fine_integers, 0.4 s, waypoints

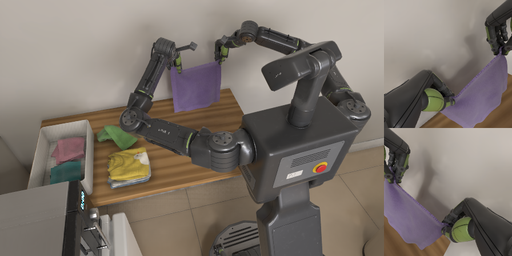R 587 20 1184, 9 16 -98, 96 26 13, 0, tips 14 37 125, 21 53 126, 4 49 126, -13 47 122, -28 49 109. L 585 209 1183, 10 -17 -98, -96 24 -14, 0, tips 15 -39 126, 21 -52 126, 3 -50 127, -12 -47 122, -27 -49 109. Base. Camera -444 442 1863, 68 -19 -71, -29 -95 -3
58743,1990,118386,-18754,-24776,-2796,0,1417,3737,12524,2098,5335,12639,448,4938,12635,-1286,4727,12180,-2783,4887,10937,58466,20869,118265,18973,-24527,3033,0,1531,-3930,12600,2113,-5200,12606,339,-4969,12658,-1240,-4681,12180,-2717,-4912,10917,0,0,0

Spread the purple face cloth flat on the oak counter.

60802,1878,115386,-18734,-24756,-2819,30,1741,6162,11481,1966,3819,12023,467,4136,12179,-1284,4777,12177,-2780,4940,10932,60194,21382,115265,19016,-24536,2963,0,1710,-6562,11590,1968,-3819,12123,459,-4142,12265,-1240,-4673,12180,-2797,-4970,10914,-16,3,-1
